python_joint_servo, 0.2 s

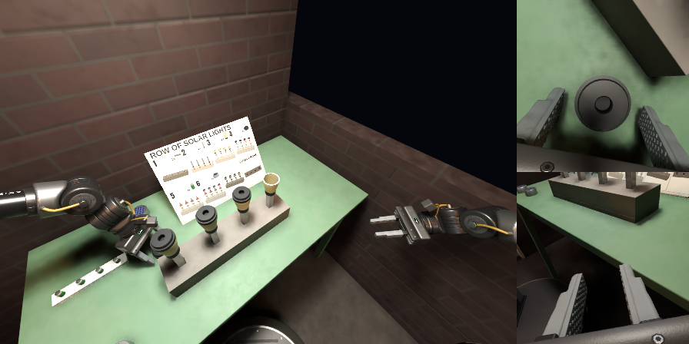R joints 66 73 -108 83 -14 65 -149, 425 -398 98, 7 95 -32, 100 -4 8, 35. L joints 83 60 -115 110 -51 3 32, 403 337 29, -8 -33 -94, -97 24 0, 76. Torso joints 705. Base. Camera 131 -1 665, 70 -1 -71, -2 -100 0
right.servo_j([1.148, 1.265, -1.891, 1.442, -0.243, 1.132, -2.596])
right.gripper.move(0.035)
left.servo_j([1.453, 1.047, -2.011, 1.915, -0.887, 0.060, 0.563])
left.gripper.move(0.076)
torso.move(0.705)
base.move(0.000, 0.000, 0.000)

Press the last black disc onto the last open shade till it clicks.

right.servo_j([1.149, 1.267, -1.891, 1.444, -0.244, 1.131, -2.596])
left.servo_j([1.441, 1.038, -2.022, 1.912, -0.866, 0.047, 0.564])
